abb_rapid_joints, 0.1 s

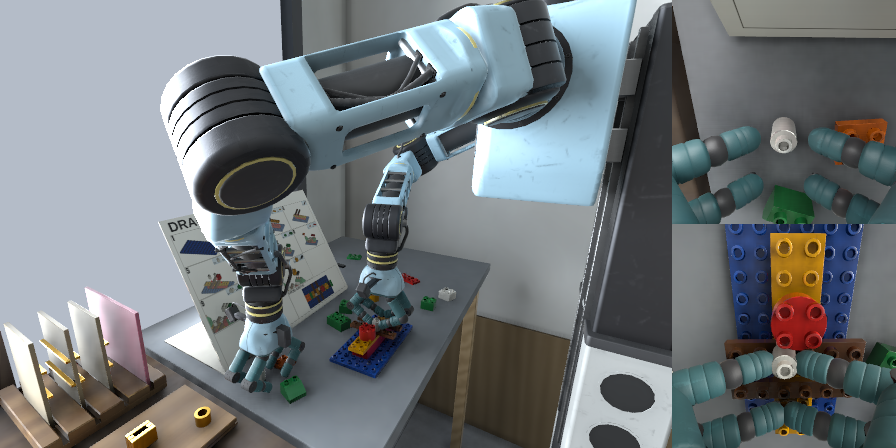R joints 66 0 -112 95 -117 72 -77, 272 76 39, 0 0 -100, 100 3 0, 10, tips 19 -13 109, 19 14 109, -19 6 105, -19 -7 105. L joints 70 59 -115 101 -113 52 -37, 382 286 -1, 0 0 -100, 0 -100 0, 28, tips 19 22 109, 19 -22 109, -19 -22 109, -19 22 109. Torso joints 756. Base. Camera 11 646 421, 52 -81 -26, -84 -54 0
T_ROB_R: MoveAbsJ [66.2,-0.4,-112.0,95.0,-117.0,72.2,-77.3], vmax, fine, tool0;
T_ROB_R: g_MoveTo 10.0;
T_ROB_R: Set_thumb [18.6,-12.7,109.0];
T_ROB_R: Set_index [18.6,13.6,109.0];
T_ROB_R: Set_middle [-18.6,6.2,105.4];
T_ROB_R: Set_ring [-18.6,-6.6,105.3];
T_ROB_L: MoveAbsJ [69.7,58.5,-114.9,101.5,-113.3,52.1,-36.7], vmax, fine, tool0;
T_ROB_L: g_MoveTo 28.0;
T_ROB_L: Set_thumb [18.5,22.2,108.7];
T_ROB_L: Set_index [18.6,-22.0,109.1];
T_ROB_L: Set_middle [-18.6,-21.8,109.2];
T_ROB_L: Set_ring [-18.6,21.7,109.2];
Set_torso [756.5];
Set_base [0.0,0.0,0.0];

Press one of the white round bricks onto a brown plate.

T_ROB_R: MoveAbsJ [66.0,-0.6,-112.2,94.3,-117.0,72.0,-77.5], vmax, fine, tool0;
T_ROB_R: g_MoveTo 0.0;
T_ROB_R: Set_thumb [18.6,-6.9,105.7];
T_ROB_R: Set_index [18.6,5.6,104.0];
T_ROB_R: Set_middle [-18.6,5.2,105.4];
T_ROB_R: Set_ring [-18.6,-6.6,104.3];
T_ROB_L: g_MoveTo 28.3;
T_ROB_L: Set_thumb [18.5,21.5,108.5];
T_ROB_L: Set_index [18.6,-22.3,109.3];
T_ROB_L: Set_middle [-18.6,-21.6,108.9];
T_ROB_L: Set_ring [-18.6,21.5,108.9];
Set_base [-0.1,0.0,0.0];
